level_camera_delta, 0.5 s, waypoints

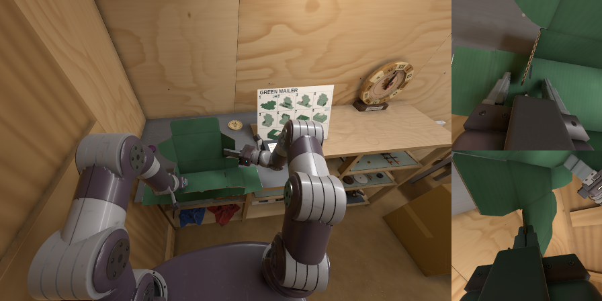R 6 587 522, -91 14 39, -41 -20 -89, 6. L -223 692 416, -6 85 53, 99 0 12, 66. Base. Camera 1614, 0 75 67, 100 0 0

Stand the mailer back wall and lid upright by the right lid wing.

R502499464531498504494 L500504500501501500500 B500500500
